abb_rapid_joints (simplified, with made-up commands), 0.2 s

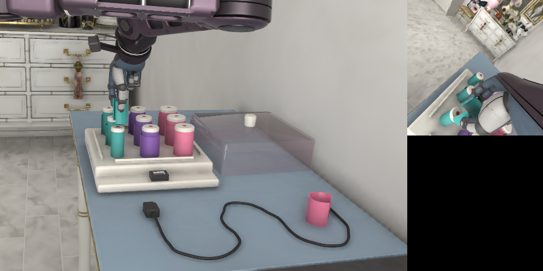R joints 92 64 -107 133 60 -45 33, 405 -123 153, 0 0 -100, 69 72 0, 26, tips 14 19 104, 21 58 105, 5 58 105, -9 35 47, -18 35 43. Torso joints 660. Base. Camera -449 -709 418, 87 40 -30, 44 -90 7
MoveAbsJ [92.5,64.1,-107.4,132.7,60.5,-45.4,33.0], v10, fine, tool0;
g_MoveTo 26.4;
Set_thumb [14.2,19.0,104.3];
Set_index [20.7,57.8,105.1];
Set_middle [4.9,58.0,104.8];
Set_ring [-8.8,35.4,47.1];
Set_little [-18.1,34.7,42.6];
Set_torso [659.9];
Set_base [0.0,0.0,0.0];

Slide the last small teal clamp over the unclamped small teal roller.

MoveAbsJ [92.3,63.9,-107.2,132.3,60.6,-44.6,32.6], v20, fine, tool0;
g_MoveTo 11.5;
Set_thumb [15.8,36.8,99.4];
Set_index [19.1,48.2,102.5];
Set_middle [4.9,50.1,102.0];
Set_ring [-9.0,35.6,46.8];
Set_little [-17.5,33.9,43.2];
Set_base [0.0,-0.1,0.0];
